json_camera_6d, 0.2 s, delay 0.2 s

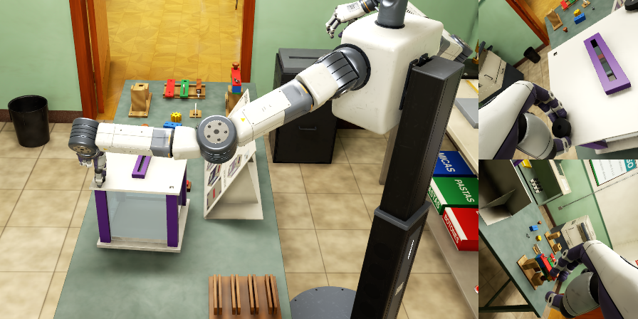R 363 -469 2055, -29 55 78, -94 -1 -34, 22, tips 15 28 124, 24 65 125, 6 66 125, -10 41 66, -21 39 59. L -385 47 1529, -3 83 55, 20 54 -82, 27, tips 12 -23 124, 23 -65 125, 6 -64 126, -10 -43 56, -22 -42 51. Base. Camera 1134, 5 -84 -54
{"right": {"position": [0.363, -0.469, 2.055], "rotation": [0.182, 0.836, -0.518, -0.939, -0.008, -0.343], "gripper": 0.022, "thumb": [0.015, 0.028, 0.124], "index": [0.024, 0.065, 0.125], "middle": [0.006, 0.066, 0.125], "ring": [-0.010, 0.041, 0.066], "little": [-0.021, 0.039, 0.059]}, "left": {"position": [-0.385, 0.047, 1.529], "rotation": [0.980, -0.083, 0.179, 0.195, 0.544, -0.816], "gripper": 0.027, "thumb": [0.012, -0.023, 0.124], "index": [0.023, -0.065, 0.125], "middle": [0.006, -0.064, 0.126], "ring": [-0.010, -0.043, 0.056], "little": [-0.022, -0.042, 0.051]}, "base": [0.000, 0.000, 0.000]}

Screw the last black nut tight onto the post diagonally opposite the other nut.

{"right": {"position": [0.363, -0.469, 2.055], "rotation": [0.182, 0.835, -0.518, -0.939, -0.009, -0.343], "gripper": 0.022, "thumb": [0.015, 0.027, 0.125], "index": [0.024, 0.065, 0.125], "middle": [0.006, 0.066, 0.125], "ring": [-0.010, 0.041, 0.065], "little": [-0.021, 0.039, 0.059]}, "left": {"position": [-0.396, 0.040, 1.537], "rotation": [0.975, -0.085, 0.207, 0.220, 0.538, -0.813], "gripper": 0.050, "thumb": [0.016, -0.011, 0.123], "index": [0.023, -0.077, 0.125], "middle": [0.007, -0.077, 0.125], "ring": [-0.010, -0.040, 0.062], "little": [-0.022, -0.040, 0.055]}, "base": [0.000, 0.000, 0.000]}
